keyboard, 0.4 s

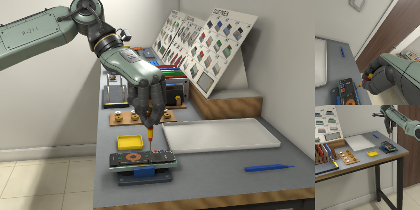R -19 276 656, 11 99 -5, 77 -12 -62, 1, tips 21 45 148, 31 67 151, 8 63 149, -14 50 70. Base. Camera 425, 0 35 94, 100 0 0

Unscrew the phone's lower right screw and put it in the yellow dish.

> d3 w3 e35 x1
